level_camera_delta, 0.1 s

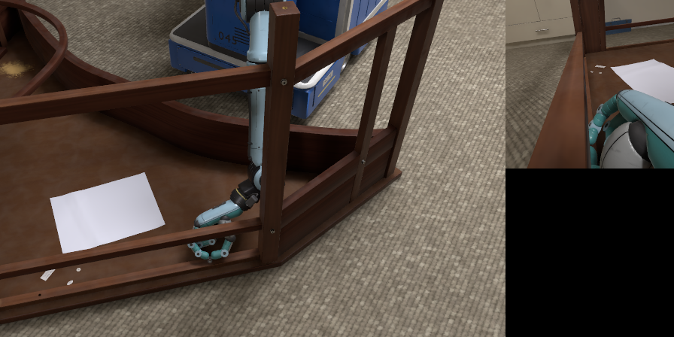R -85 1238 858, -7 76 -64, -100 0 10, 0, tips 20 43 128, 25 65 130, 7 54 75, -12 51 67, -26 50 61. Camera 1287, 2 72 69, 100 -2 0

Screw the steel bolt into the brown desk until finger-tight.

R500500498500466500500t500499500i501501501m500499501r500500500l500500500
